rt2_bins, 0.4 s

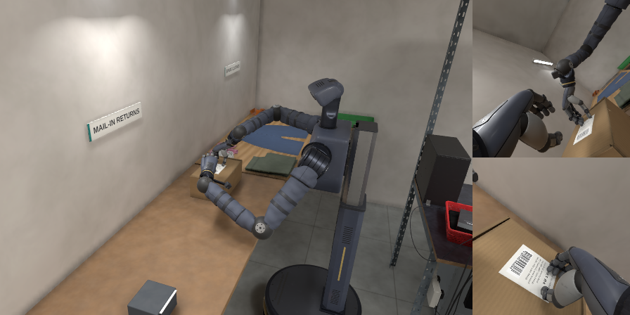R 602 -73 939, 1 0 -100, 100 -1 1, 30, tips 15 24 124, 21 69 126, 4 69 125, -12 70 122, -27 72 109. L 566 103 1011, 37 -79 -49, 0 53 -85, 40, tips 15 -20 125, 21 -74 126, 4 -75 125, -13 -74 122, -28 -77 109. Base. Camera -47 1505 1742, 30 -86 -41, -94 -34 3

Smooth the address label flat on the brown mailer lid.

0 128 133 128 128 127 128 173 128 128 128 128 128 128 128 128 128 128 128 128 128 128 128 128 128 128 128 128 128 149 128 128 128 128 128 128 128 128 128 128 128 128 128 128 128 128 128 128
